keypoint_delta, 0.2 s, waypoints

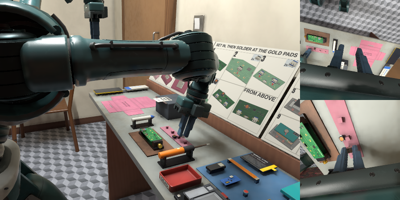R 122 352 711, -26 96 -8, 92 28 27, 13. L -194 60 844, 0 100 0, -42 0 91, 29. Base. Camera 388, 1 32 95, 100 -2 0

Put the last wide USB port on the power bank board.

R471473492519507504511501504 L500500500 B500500500
